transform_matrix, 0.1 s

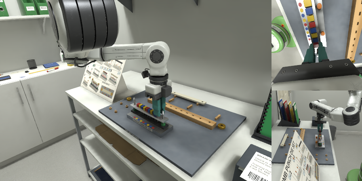R 597 54 98, 0 0 -100, 100 -1 0, 15. Base. Camera 169 -333 443, 58 71 -40, 75 -66 -7
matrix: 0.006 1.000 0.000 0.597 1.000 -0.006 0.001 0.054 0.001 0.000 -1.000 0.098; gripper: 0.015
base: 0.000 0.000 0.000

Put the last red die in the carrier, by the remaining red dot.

matrix: 0.007 1.000 0.001 0.597 1.000 -0.007 0.000 0.054 0.000 0.001 -1.000 0.093; gripper: 0.000
